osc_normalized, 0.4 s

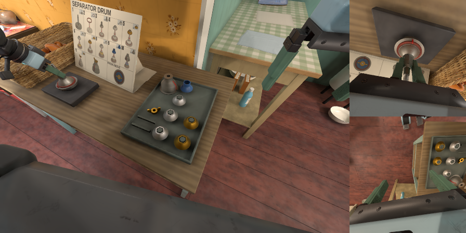R 431 -169 280, 0 0 -100, 0 100 0, 110. L 559 595 94, 42 -10 -90, 24 97 0, 22. Base. Camera 205 16 439, 57 13 -81, 22 -98 0

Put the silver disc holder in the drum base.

[0.000, 0.000, 0.000, 0.000, 0.000, 0.000, -1.00, 0.001, 0.000, -0.007, -0.004, 0.011, 0.000, 0.39, 0.000, 0.000, 0.000]
